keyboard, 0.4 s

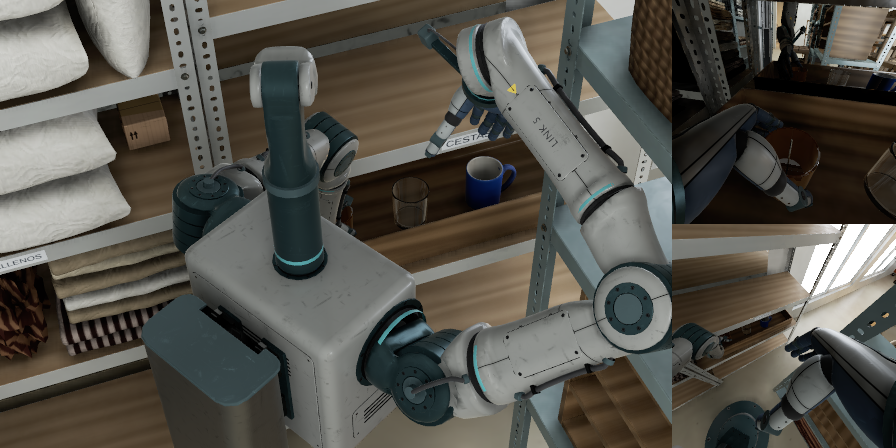R 119 944 1073, -42 91 1, 61 27 75, 93, tips 15 -10 122, 21 103 119, 4 105 123, -13 105 119, -28 102 98. L -84 1577 1544, 46 74 48, 70 3 -72, 93, tips 15 10 122, 21 -103 119, 4 -105 123, -13 -106 119, -28 -102 98. Camera 2187, -3 72 69, 100 5 0

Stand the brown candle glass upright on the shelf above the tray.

L> x23 thumb 0 -16 0 index 0 15 3 middle 0 17 0 ring 0 17 0 little 0 8 4
